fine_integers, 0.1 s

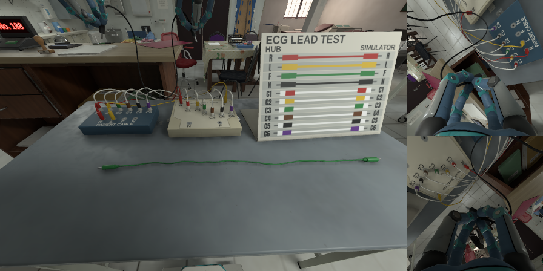R 623 2 1129, 51 13 -85, 86 2 52, 1, tips 0 -4 120, 14 0 121, 0 10 121, -4 0 122. L 615 245 1140, 48 -16 -86, -88 -12 -46, 1, tips 0 2 120, 12 0 122, 0 -13 121, -6 0 122. Base. Head -2 41. Camera 160 -3 1149, 75 -3 -66, -4 -100 0
62348,208,112949,18995,20131,6616,141,0,-441,12012,1368,0,12122,0,1039,12109,-390,0,12161,61485,24460,113990,-20920,19290,-7056,104,0,178,11957,1215,0,12176,0,-1266,12149,-577,0,12235,0,0,0,-419,7218

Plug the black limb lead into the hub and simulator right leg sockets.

64639,1699,107857,19785,18546,8819,0,0,1900,9972,-2133,0,9118,0,-2254,9009,3096,0,8474,65022,21956,110197,-21789,17512,-9301,0,0,-1995,9987,-2375,0,8880,0,2228,8954,3110,0,8348,0,0,2,-405,7209
